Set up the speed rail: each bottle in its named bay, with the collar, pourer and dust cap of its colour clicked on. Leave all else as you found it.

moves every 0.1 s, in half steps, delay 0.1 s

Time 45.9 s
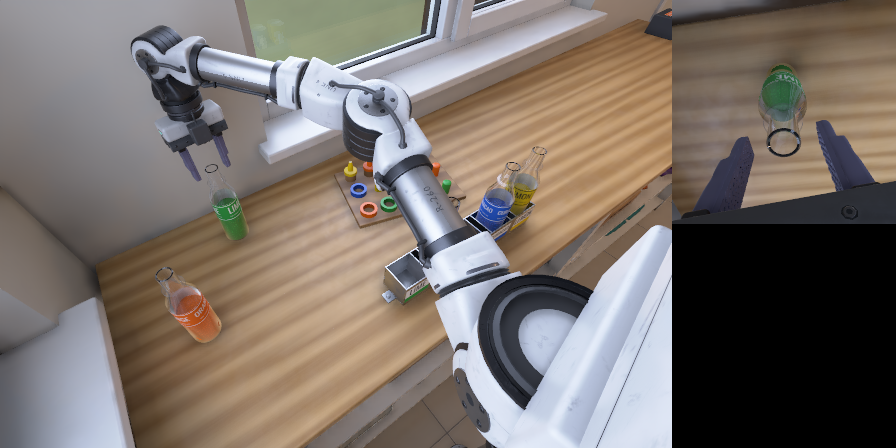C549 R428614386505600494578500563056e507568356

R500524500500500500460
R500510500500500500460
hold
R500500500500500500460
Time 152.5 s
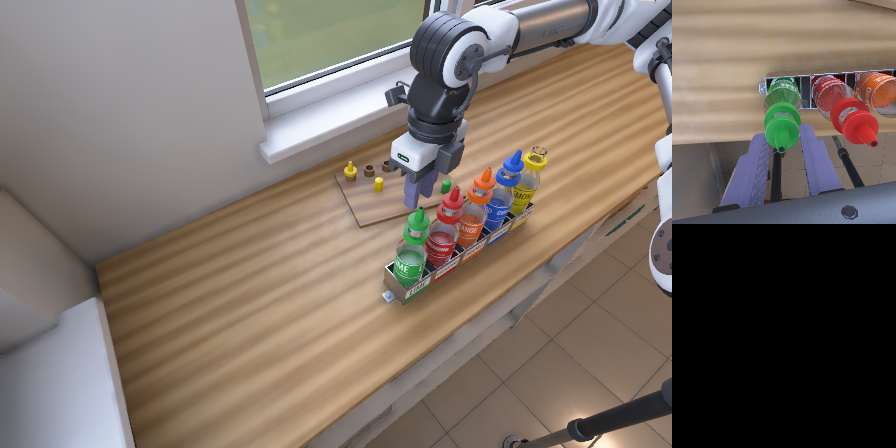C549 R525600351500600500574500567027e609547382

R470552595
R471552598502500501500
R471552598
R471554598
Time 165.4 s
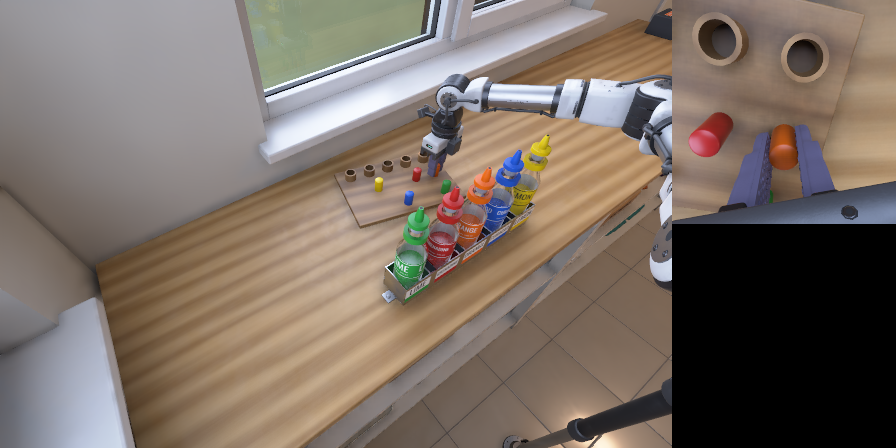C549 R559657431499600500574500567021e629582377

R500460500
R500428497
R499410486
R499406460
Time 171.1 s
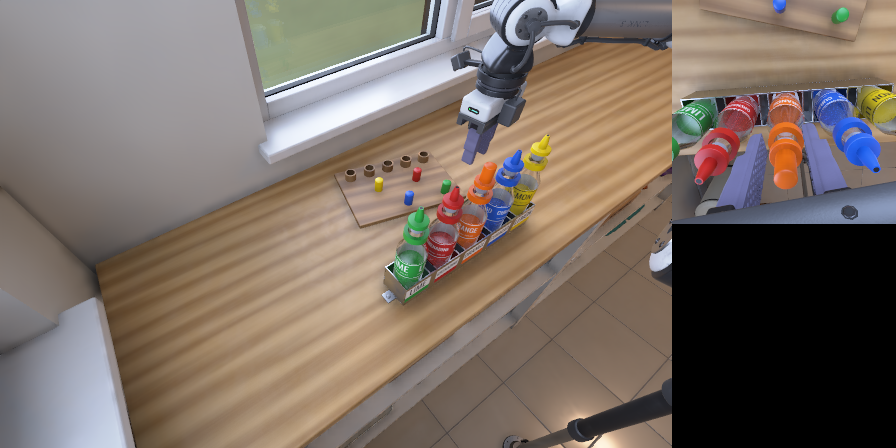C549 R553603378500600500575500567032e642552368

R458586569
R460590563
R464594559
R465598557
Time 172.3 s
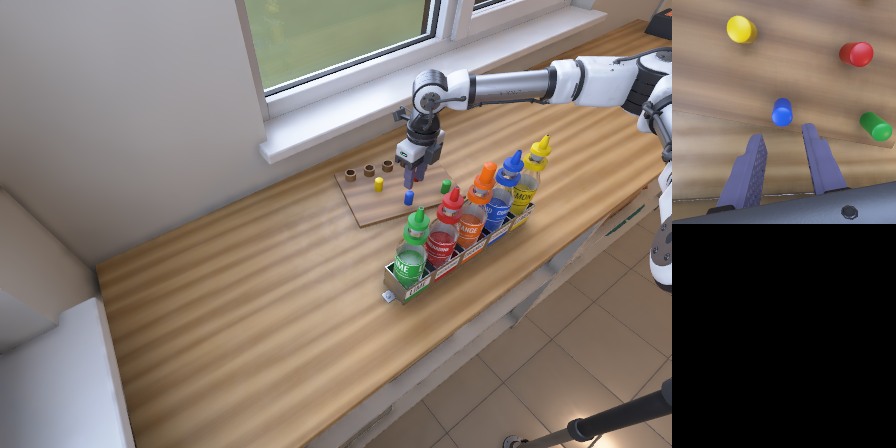C549 R538641403500600500575500566032e624572380

hold
R496516505
R492532506
R493554505500498500500
R496564502
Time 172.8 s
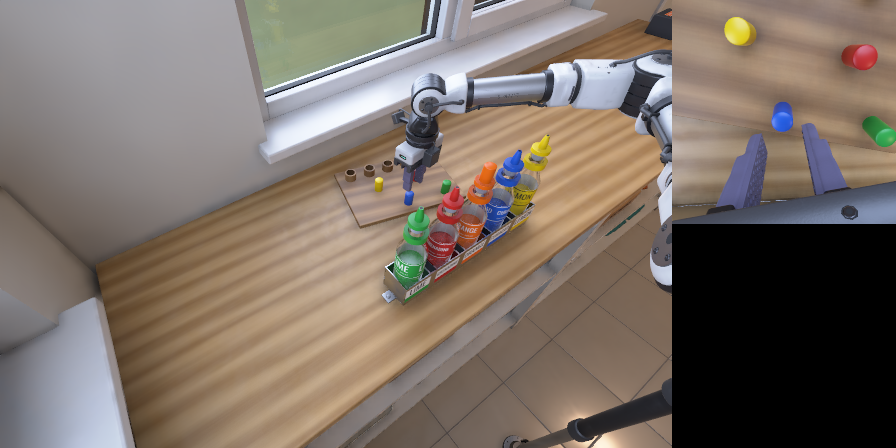C549 R537646404500600500575500566032e623575381

R500560500
R500544500500500500468
R500524500
R500510500
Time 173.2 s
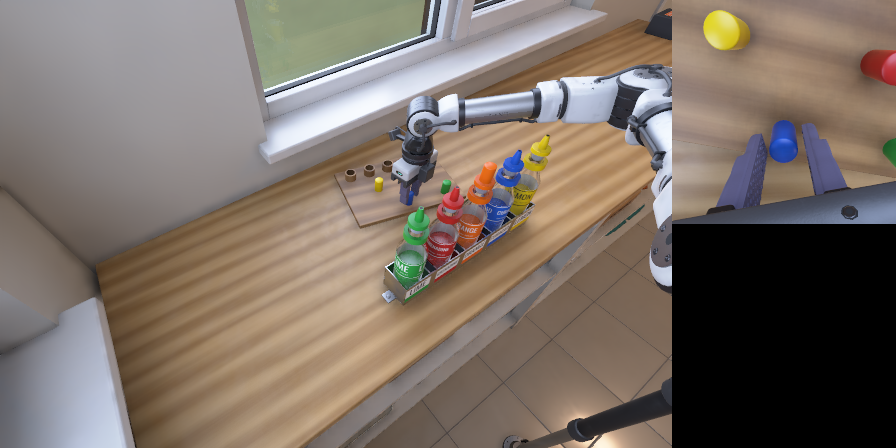C549 R537657405500600500574500567031e621579381

R500502500
hold
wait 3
R500484500
R500462500
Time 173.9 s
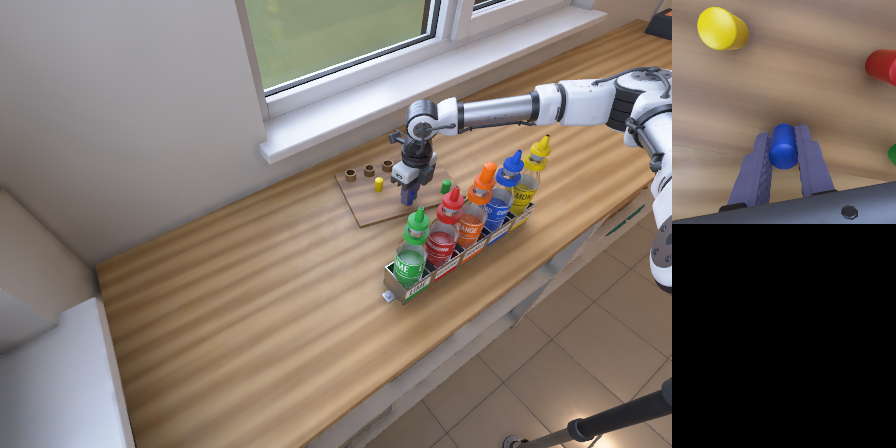C549 R537657404500600500574500567021e622579381

R503428500
R509404495e518456494
R531396482
R552404468
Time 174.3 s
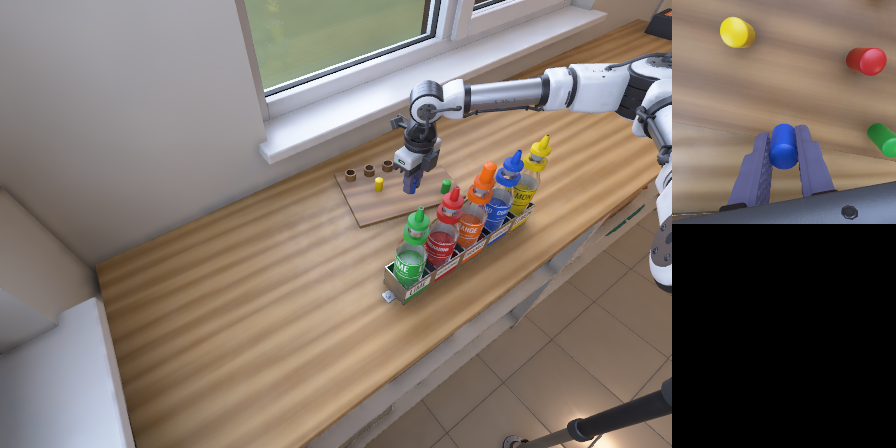C549 R538641404500600500574500567021e626570380

R566412461
R570416457
R570416457
R570416457
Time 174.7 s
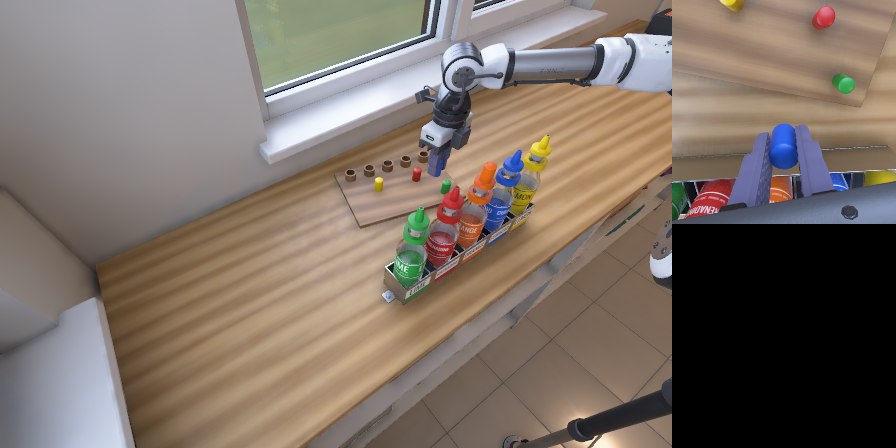C549 R552623395500600500574500567021e641560371

R570416457
R571416455
R570418457
R564422460500502500500
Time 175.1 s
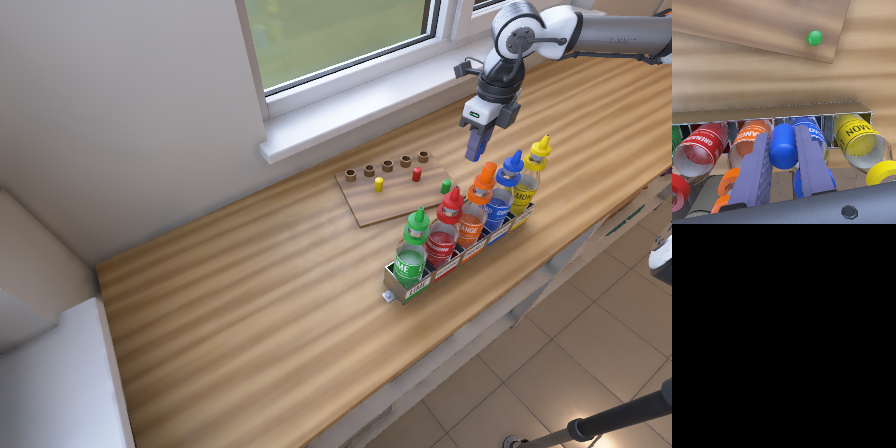C549 R566605386500600501574500567021e654552358

R551440470
R535460480
R516480490
hold
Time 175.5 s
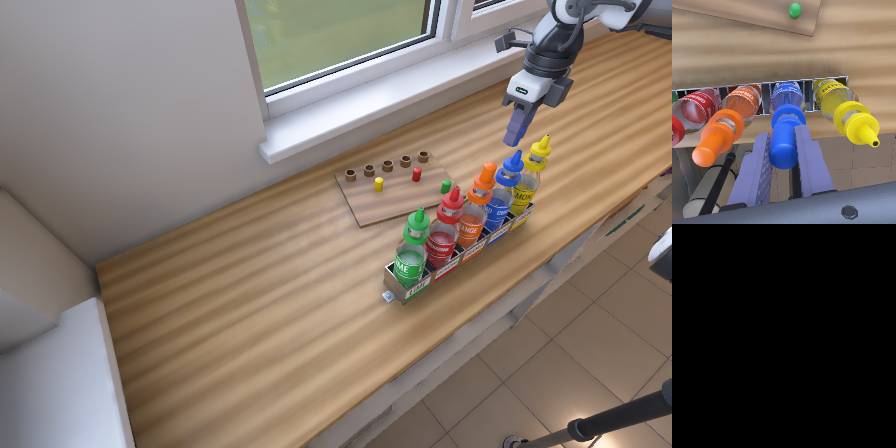C549 R576594380500600501575499567021e660549350

hold
hold
hold
R506506492
R513512485
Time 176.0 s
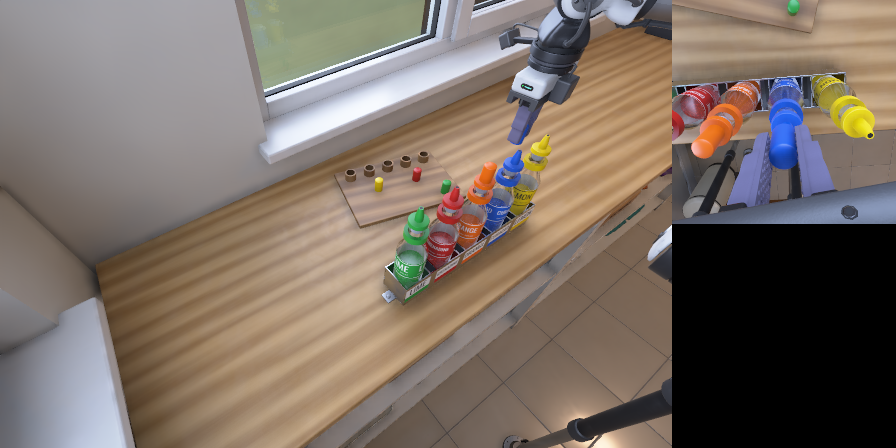C549 R576594379500600500575499567021e660549350

R512522486
R506530492
R503534497
R501534498
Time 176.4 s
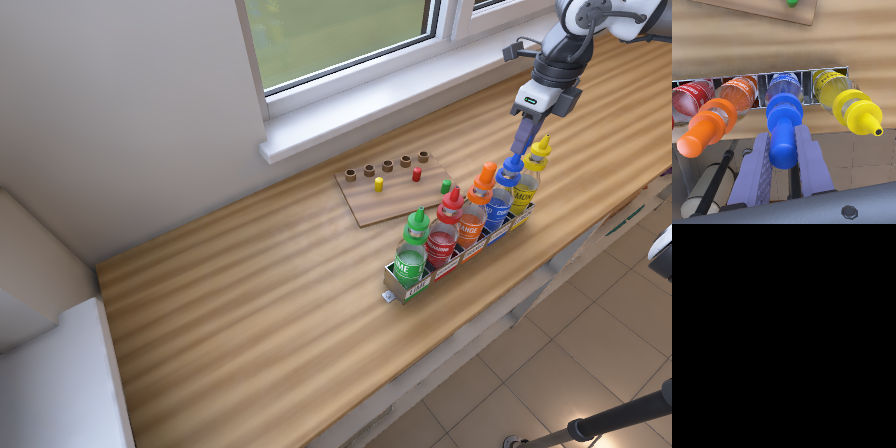C549 R578600377500600500575500567021e662552348

R500532500
R500530500
R500528500
R500526500
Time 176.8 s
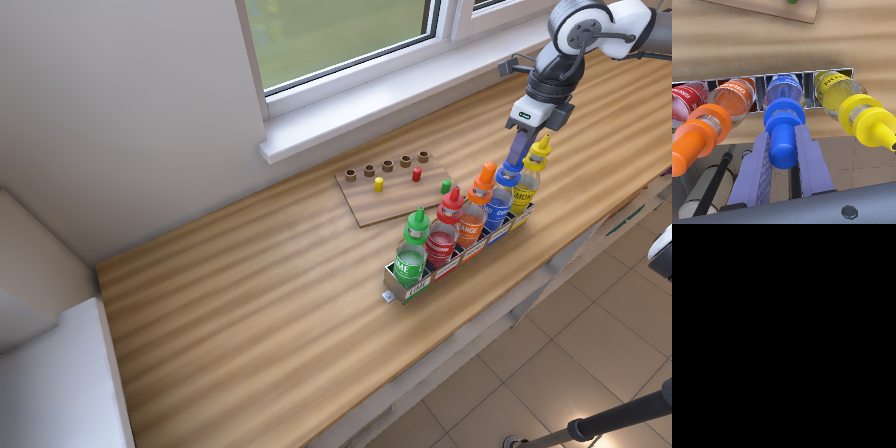C549 R578605377500600501575499567021e663555349

R500528500
R500526500
R500520500
R500510500
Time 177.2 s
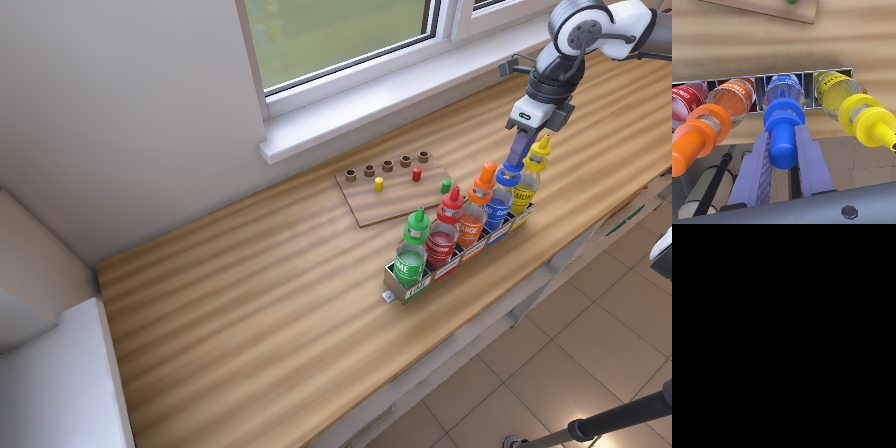C549 R578605377500600501575499567021e663555349

R500502500
R500494500
hold
hold
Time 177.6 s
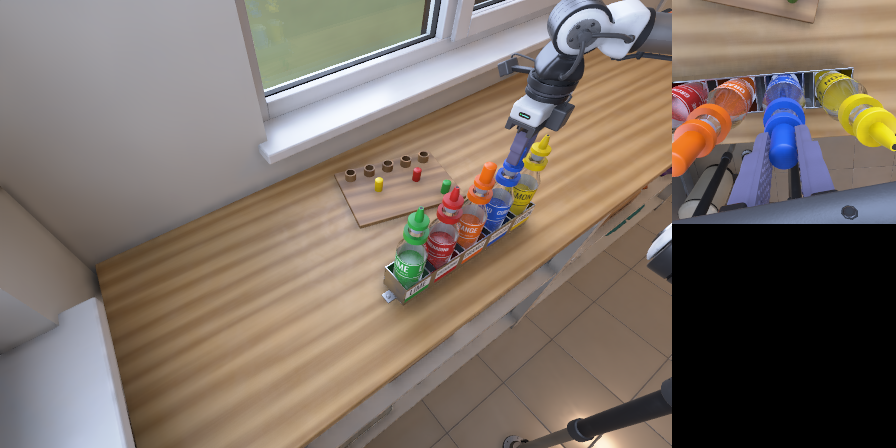C549 R578604377500600500575500567021e663555348

R500494500
hold
hold
R500502500
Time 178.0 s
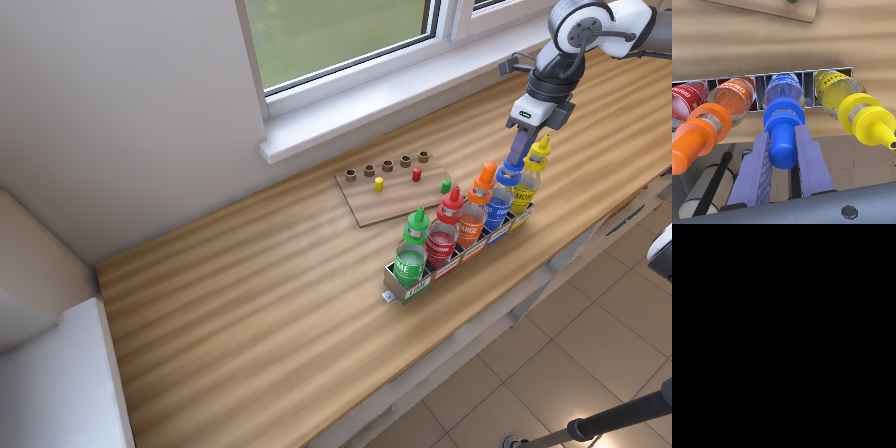C549 R578604377500600500575500567021e663555348

R500504500500500500511
R500504500
hold
hold
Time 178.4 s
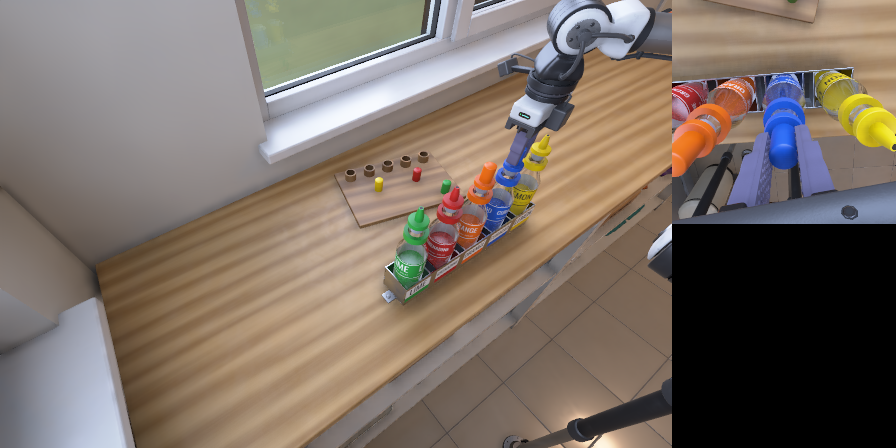C549 R578605377500600500575500567022e663555349

hold
hold
R500500500
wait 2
R500484500
R499466502
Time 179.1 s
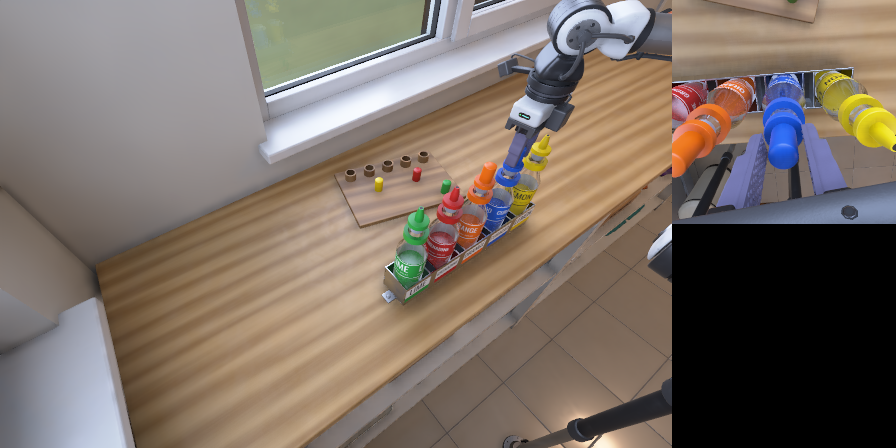C549 R578605377500600500575500567032e663554349

R495458506
R491464514
R480496530
R468534548
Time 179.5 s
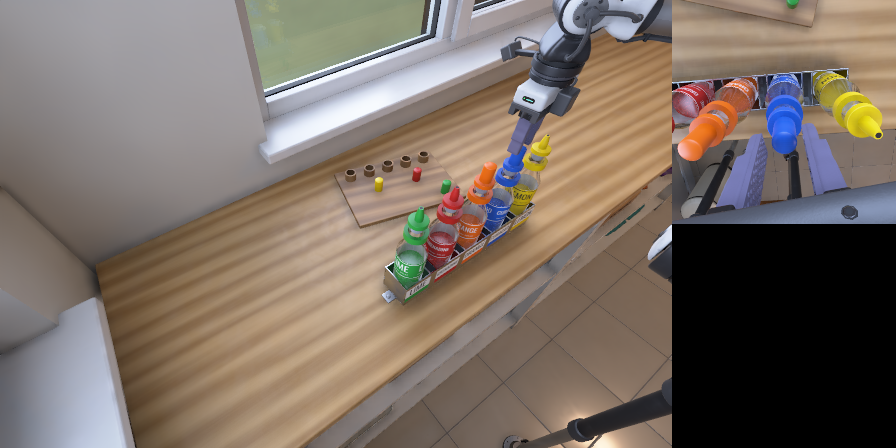C549 R577597379500600500575499567032e660551351

R458560564
R454570571
R453574573
R451574574
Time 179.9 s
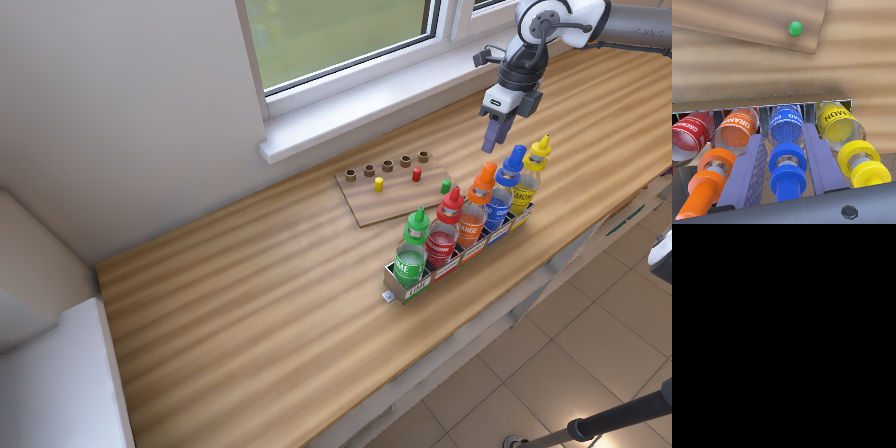C549 R568609393500600500575500567032e651557363

R451574574
R451574574
R451574574
R450574573
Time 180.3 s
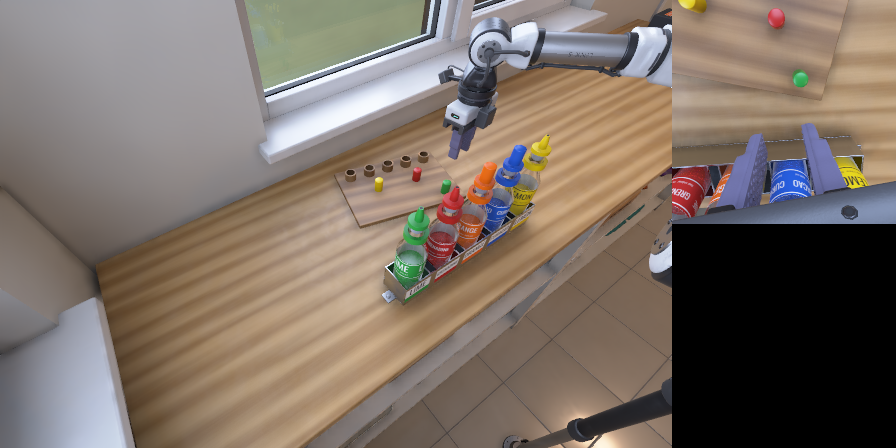C549 R558624408500600499575500567032e638565373

R451572571
R457568568
R467552553
R478534536
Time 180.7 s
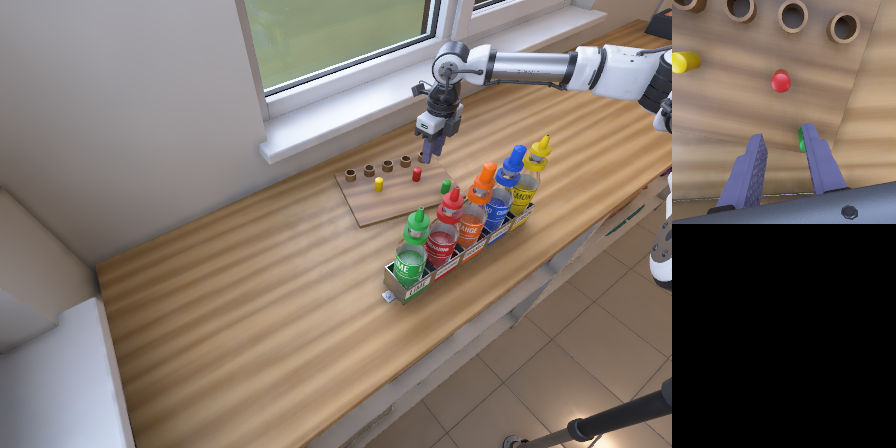C549 R549638422500600499575500566032e626572380

R489516517
hold
hold
hold
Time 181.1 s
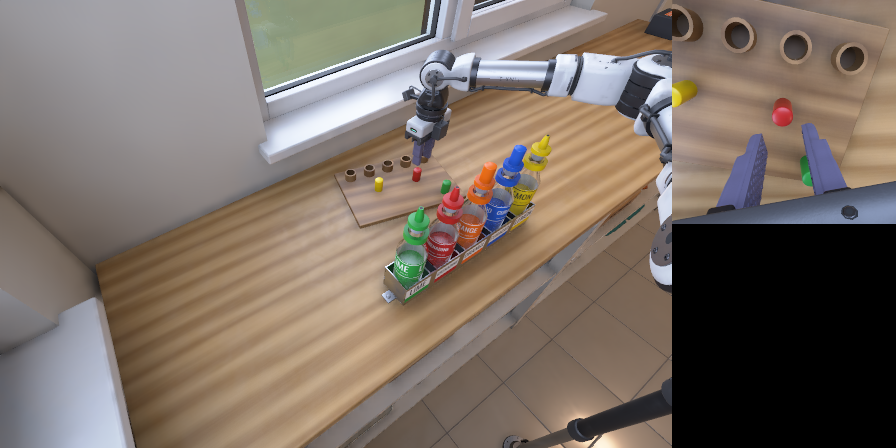C549 R547641425500600500575500566032e624573380

hold
R496514505
R494530508
R493552505
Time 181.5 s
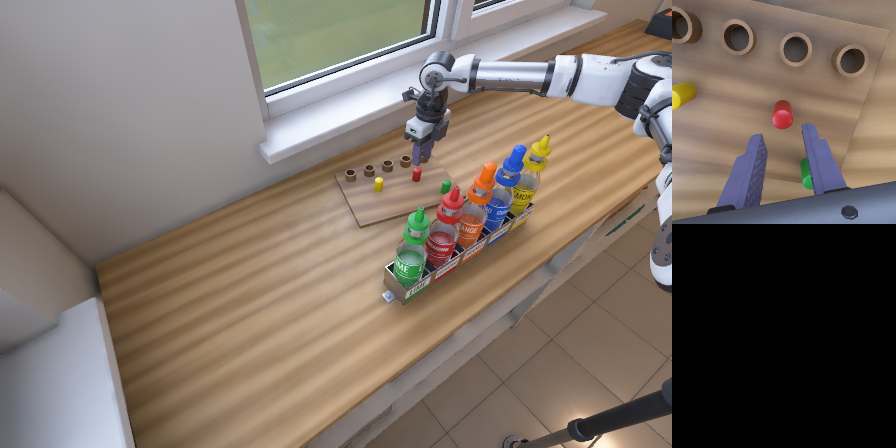C549 R546644426500600500575500566032e623575381

R496566502
R499560502
R500544500500498500468
R500522500
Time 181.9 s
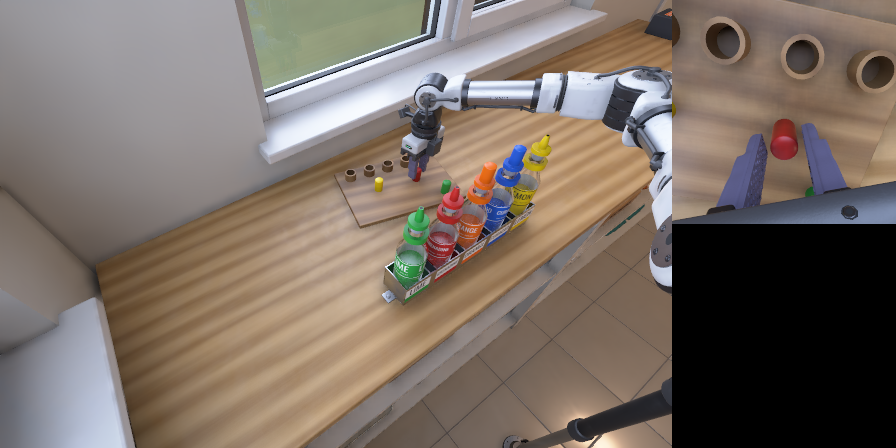C549 R546656427500600500574500567032e621580381

R501510498
hold
hold
hold
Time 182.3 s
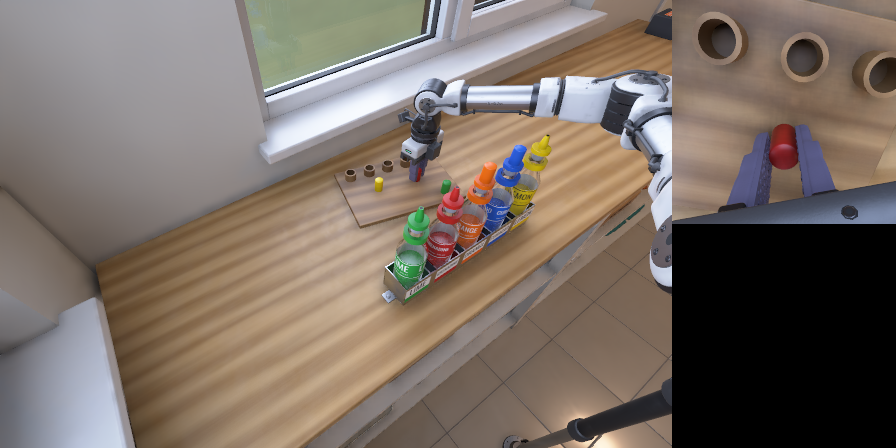C549 R546657427500600500574500567021e621581381

hold
hold
R500484500
R500464500
R500434500
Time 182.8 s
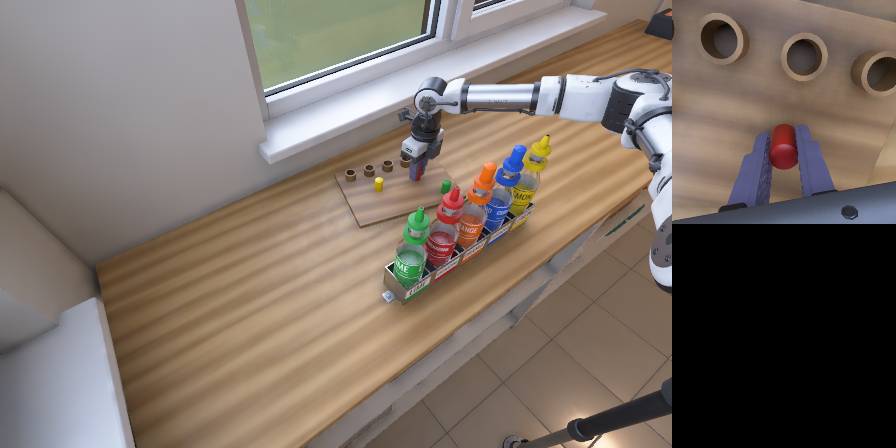C549 R546654426500600500574500567021e622579381

R499414492
R497410466
R496420439e526464491
R496430421
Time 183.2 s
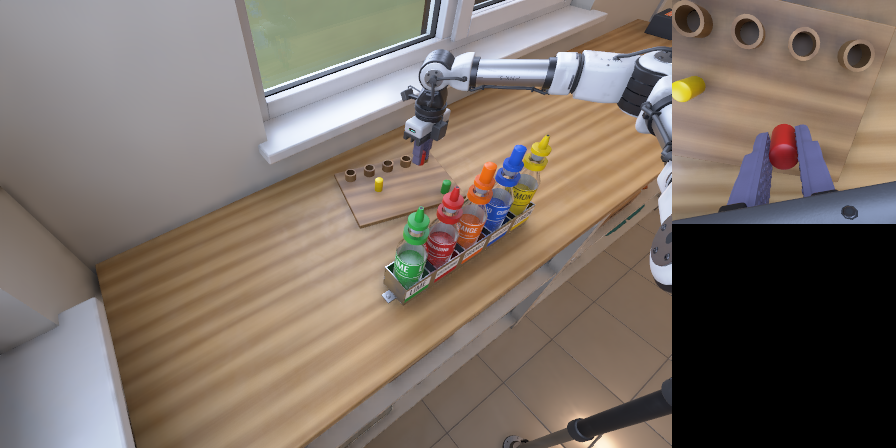C549 R545636420500600501574500567021e625570380

R496436411
R494438407
R494438407
R494438407
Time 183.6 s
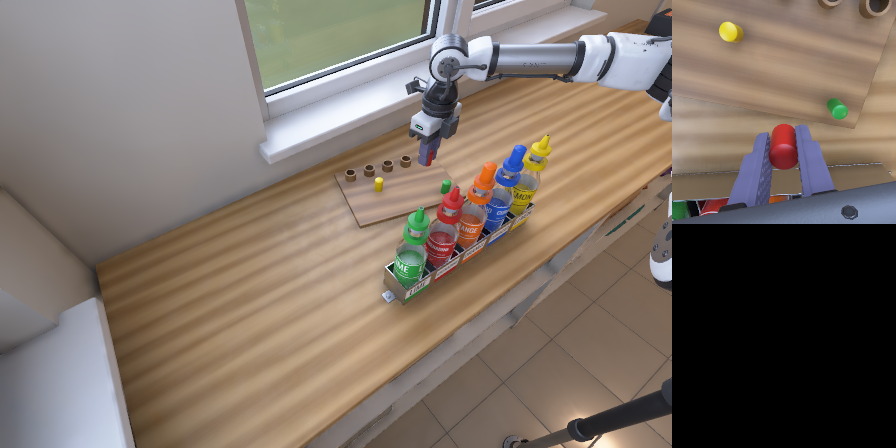C549 R544623401500600501574499567021e631563377

R494438407497502500500
R494438407
R493436408
R494438407
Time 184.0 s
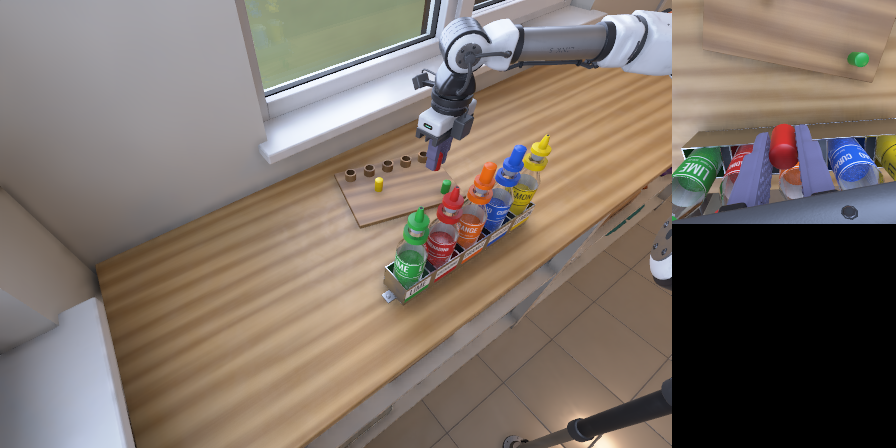C549 R543610382500600501575500566021e633555375

R494438407
R493440408
R492442416
R494456435
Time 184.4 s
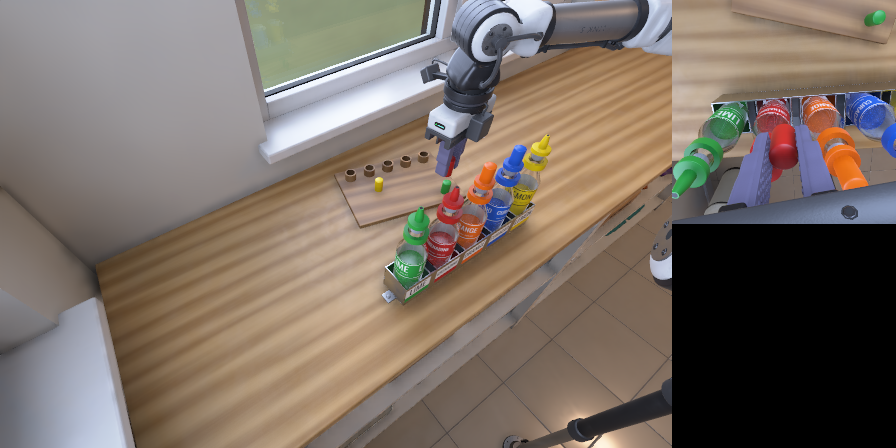C549 R542598364500600501575499567021e631547374

R496472458
R497486479
hold
R500500500
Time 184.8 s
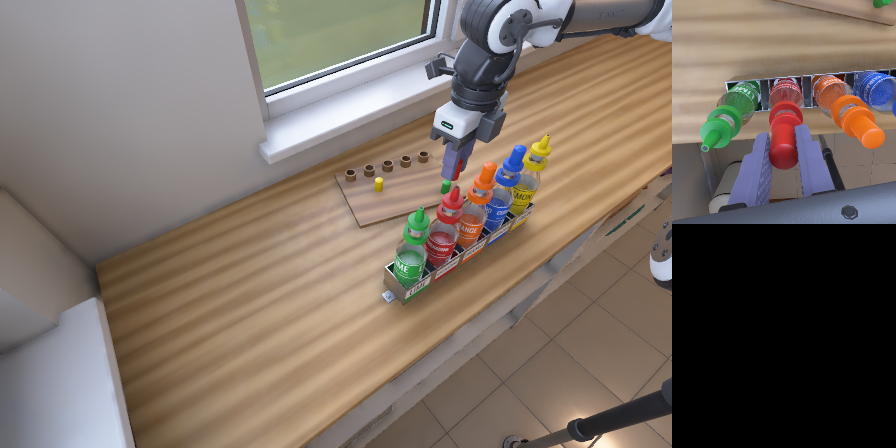C549 R541594358500600500575500567021e629545374

hold
R500500500
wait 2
R506504492
R513512485
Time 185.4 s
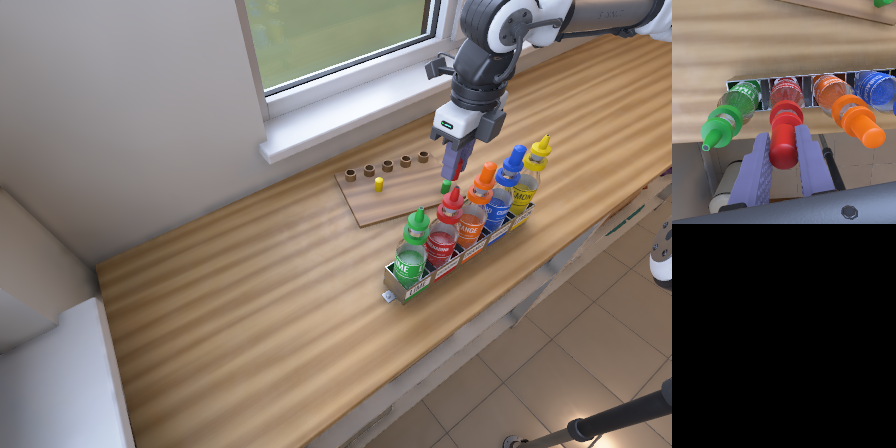C549 R542595358500600500575500567021e630545374

R514522483
R509530489
R504534495
R501534498
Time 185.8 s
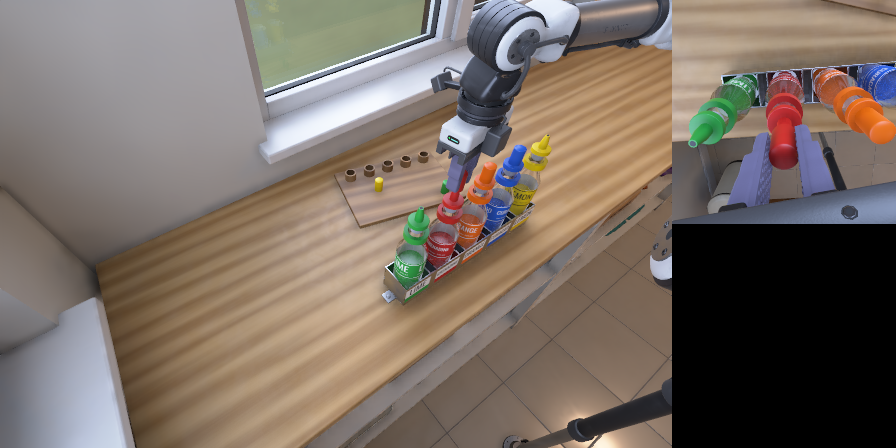C549 R544600355500600500575500567021e632547374

R500532500
R500530500
R500528500
R500528500
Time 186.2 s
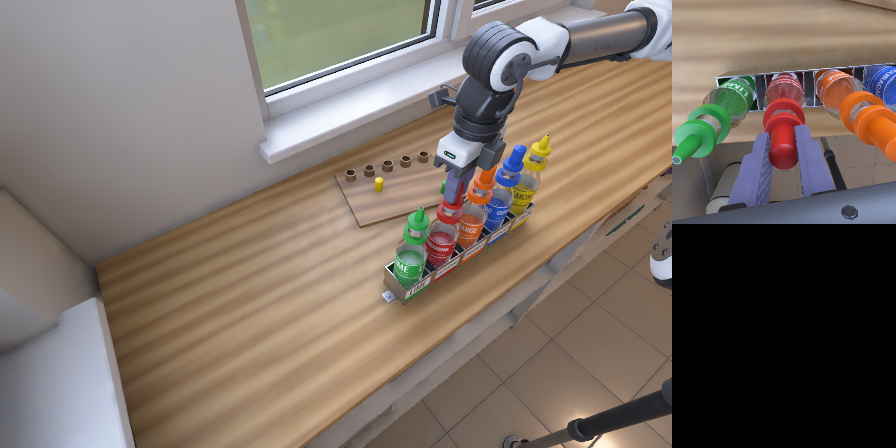C549 R544605355500600500575500567021e632550374

R500528500
hold
R500520500
R500512500
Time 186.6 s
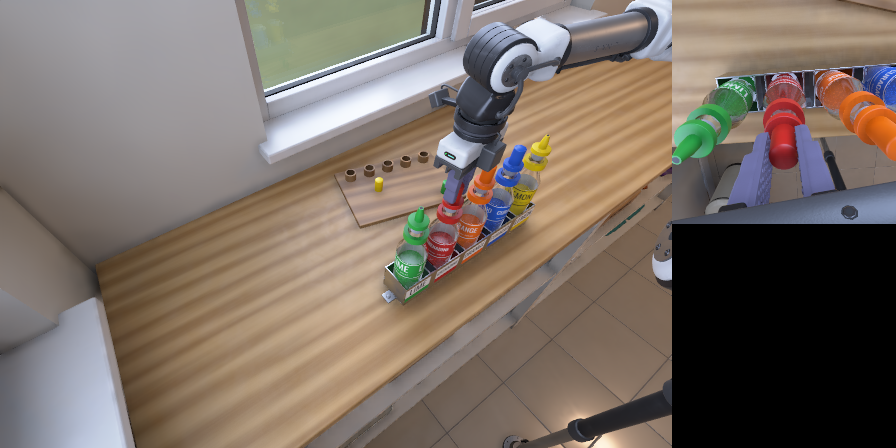C549 R544605355500600501575499566021e631549374

R500502500
R500496500
R500494500
hold
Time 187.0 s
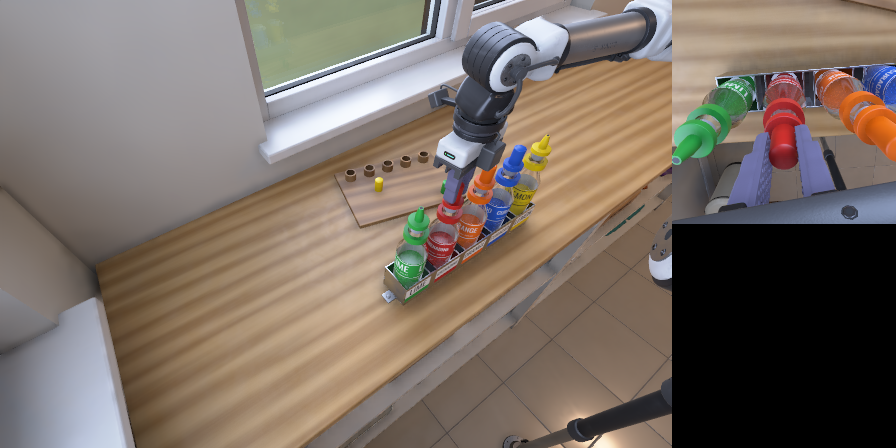C549 R544605355500600500575499567021e631549374

hold
hold
R500500500
R500504500500500500511
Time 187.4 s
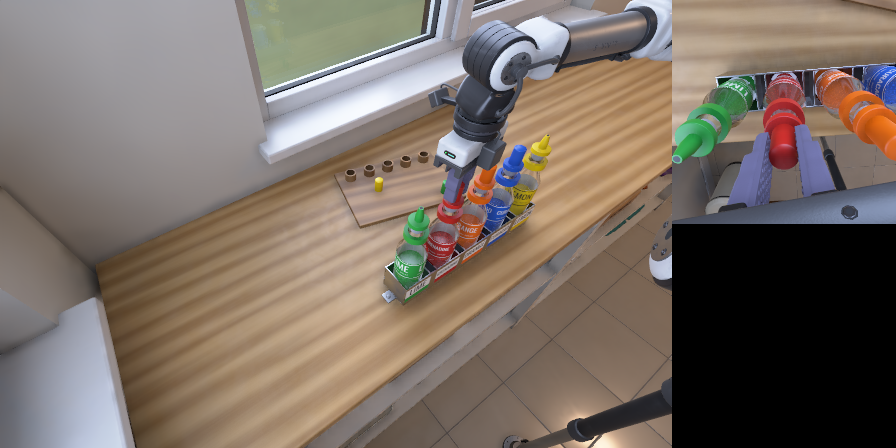C549 R544605355500600500575500567021e631549374

hold
hold
hold
hold
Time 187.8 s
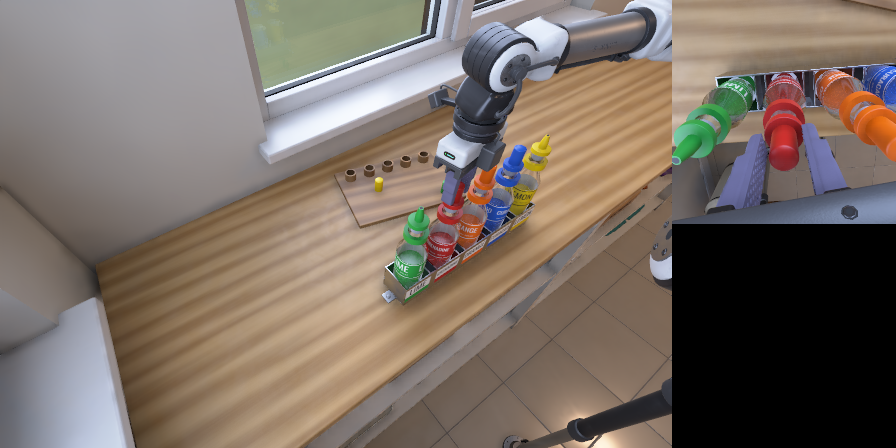C549 R544605355500600500575500567032e631550374

hold
R500486500
R499470502
R499458504
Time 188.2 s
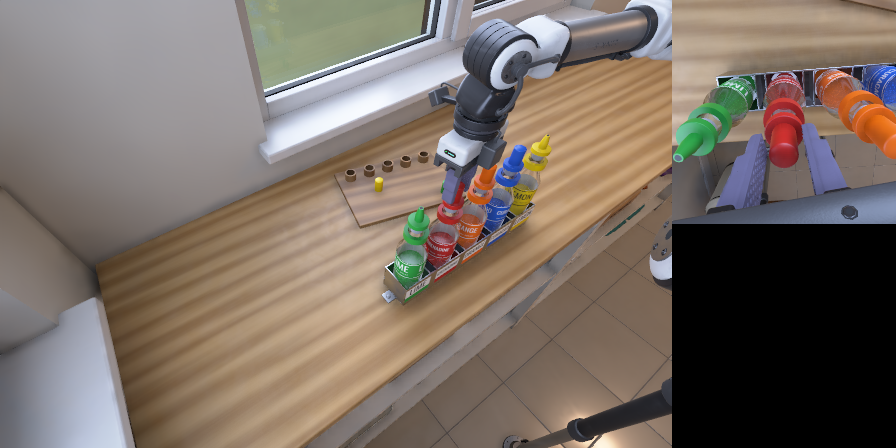C549 R544602355500600500575499566032e631548374

R497462510
R490494528
R481530544
R474554562
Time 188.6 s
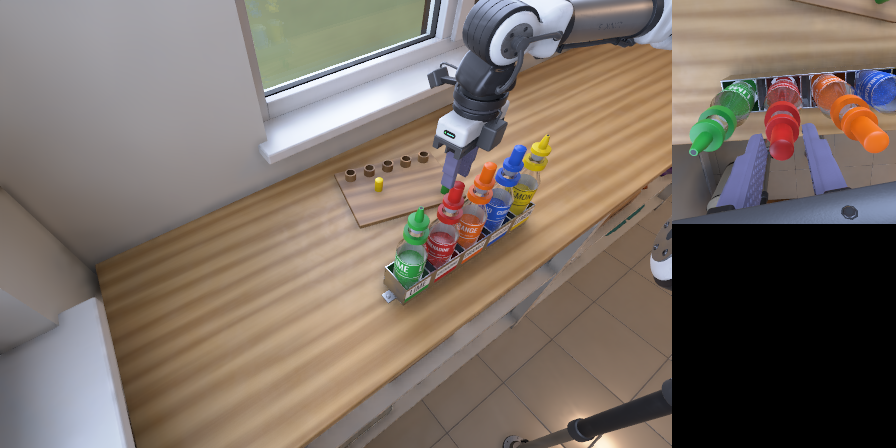C549 R542600361500600500575500567032e630548375

R471562575
R468564582
R467564584
R467564584
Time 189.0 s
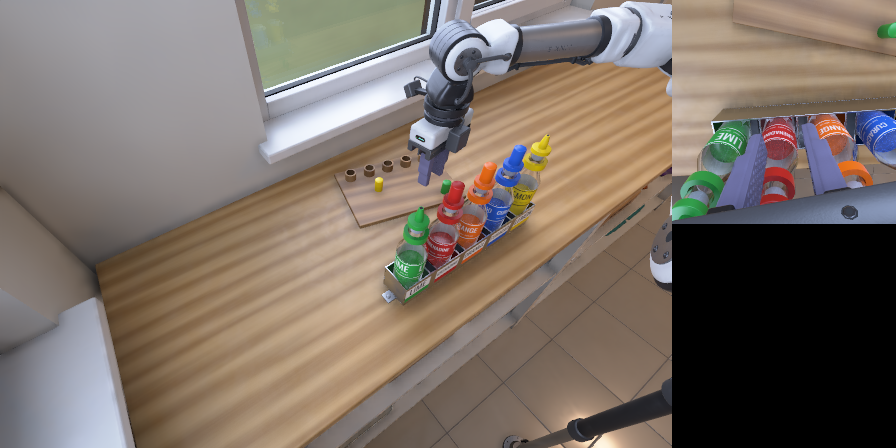C549 R535613377500600499575500567032e625556379

R468562585
R467560587
R465560586
R465560586
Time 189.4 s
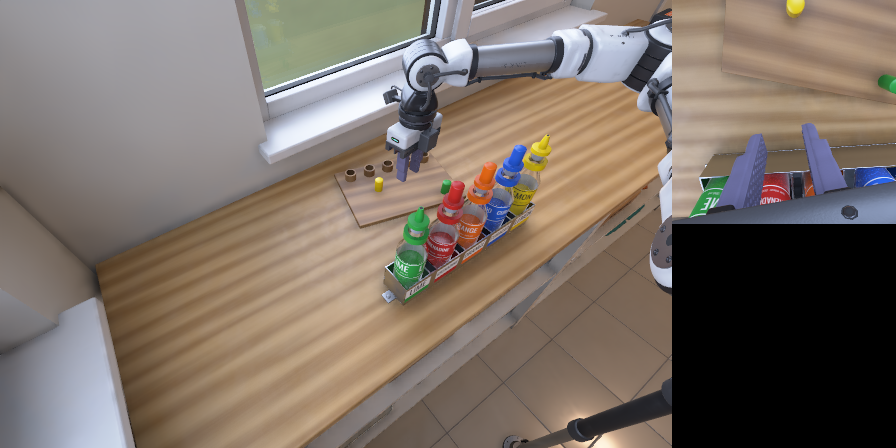C549 R529625394500600499575500567032e617563383

R465560586
R468560585
R470556579
R476542560
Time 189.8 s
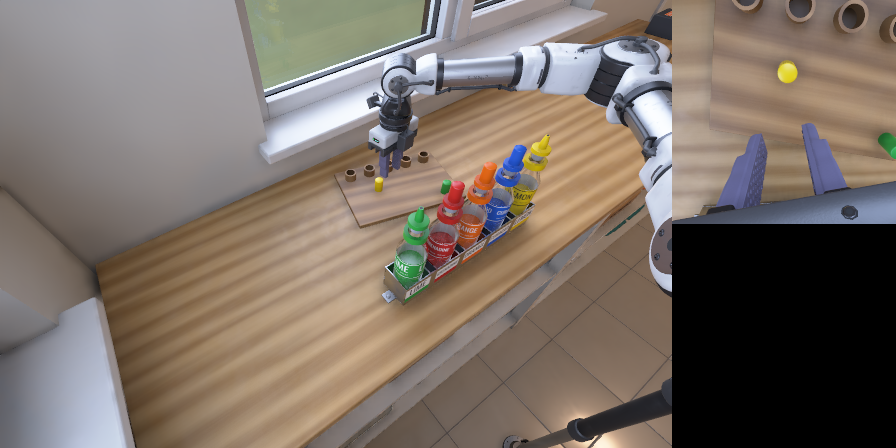C549 R522638412500600499575501566032e607570385

R484526538503500500500
R492512519
hold
R499500502
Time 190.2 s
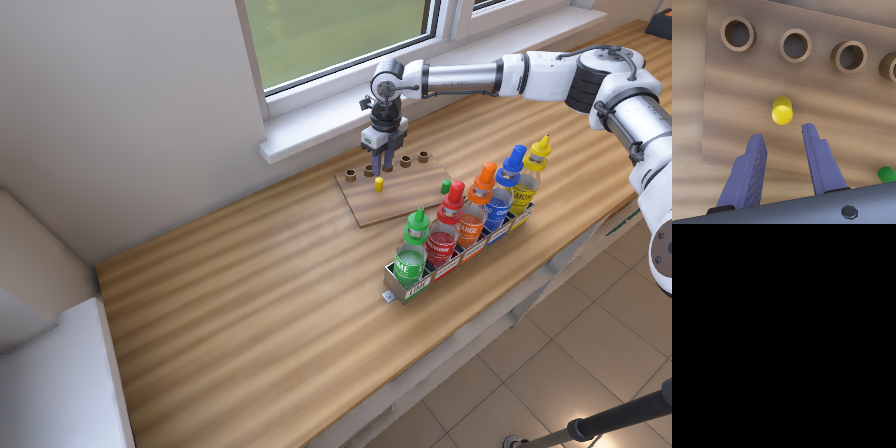C549 R520641417500600500575500566032e604572386

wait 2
R496514505
R494530508
R495552506
R497564503
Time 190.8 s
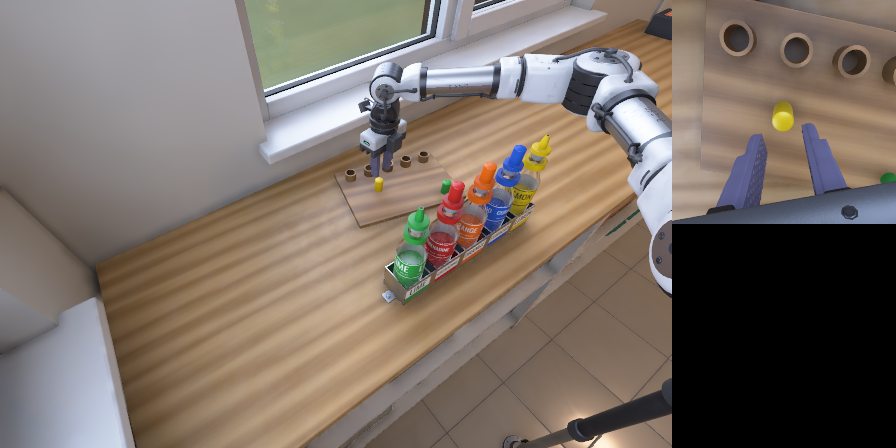C549 R519645418500600500575500566032e602575386

R497560500
R500544500502498501468
R500524500
R500510500500500500500
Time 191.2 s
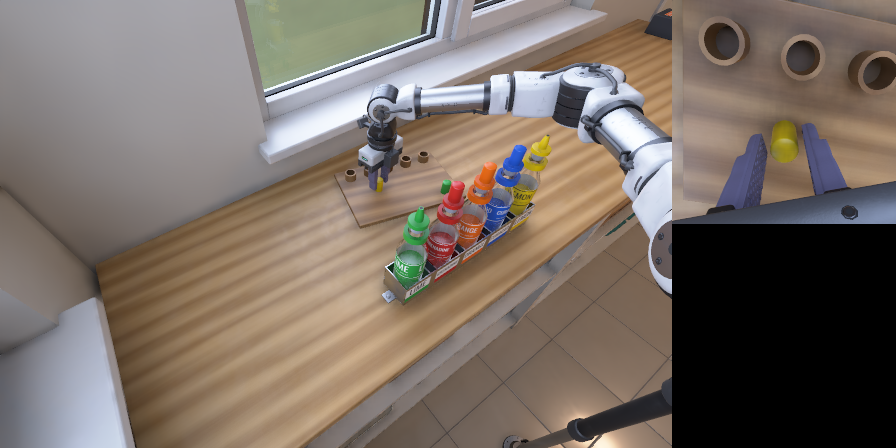C549 R519656418500600500574500567032e601580386

hold
hold
hold
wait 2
R500486500
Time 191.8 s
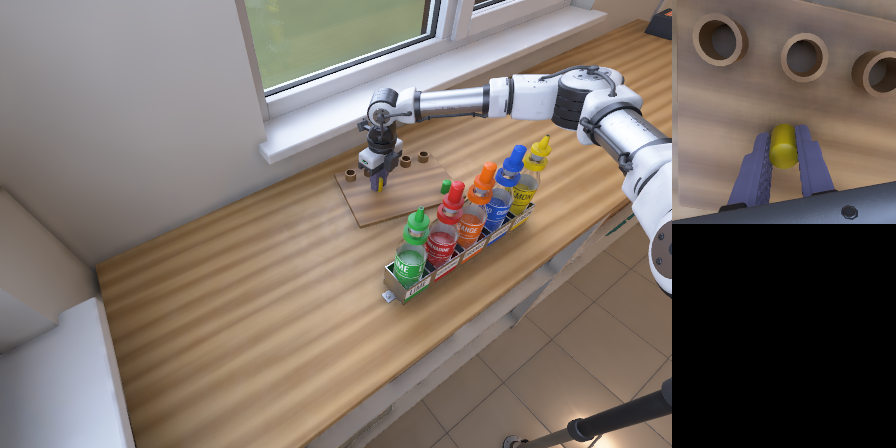C549 R519657418500600500575500567021e601580386

R500468500
R503438500
R508416496
R529412490
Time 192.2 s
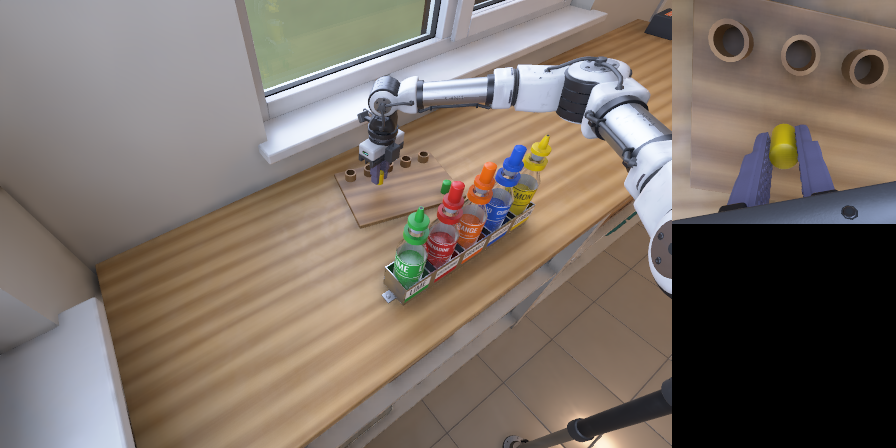C549 R519645418500600500574500567021e602574386

R555424481
R576436475
R584442471
R588444469
